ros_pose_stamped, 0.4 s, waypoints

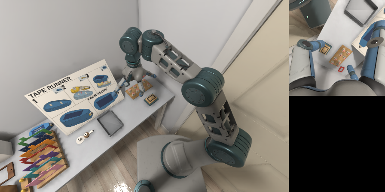R 405 191 218, 4 1 -100, 88 47 4, 104, tips 0 -60 157, 124 0 138, 0 63 158, -124 0 138. Base. Camera 10 160 690, 57 -3 -82, -4 -100 0
pose: {position: {x: 0.4047, y: 0.1906, z: 0.2176}, orientation: {x: 0.517, y: 0.856, z: 0.015, w: 0.013}}
gripper: {position: 0.1039}
thumb: {thumb_x: 0.0000, thumb_y: -0.0597, thumb_z: 0.1574}
index: {index_x: 0.1241, index_y: 0.0000, index_z: 0.1380}
middle: {middle_x: 0.0000, middle_y: 0.0632, middle_z: 0.1575}
ring: {ring_x: -0.1241, ring_y: 0.0000, ring_z: 0.1380}
base: {forward: 0.0000, left: 0.0000, turn_left: 0.000}

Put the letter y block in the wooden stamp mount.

pose: {position: {x: 0.4485, y: 0.2027, z: 0.1741}, orientation: {x: 0.803, y: 0.595, z: 0.034, w: 0.007}}
gripper: {position: 0.0683}
thumb: {thumb_x: 0.0000, thumb_y: -0.0401, thumb_z: 0.1574}
index: {index_x: 0.1243, index_y: 0.0000, index_z: 0.1375}
middle: {middle_x: 0.0000, middle_y: 0.0443, middle_z: 0.1576}
ring: {ring_x: -0.1243, ring_y: 0.0000, ring_z: 0.1375}
base: {forward: 0.0001, left: 0.0000, turn_left: 0.000}
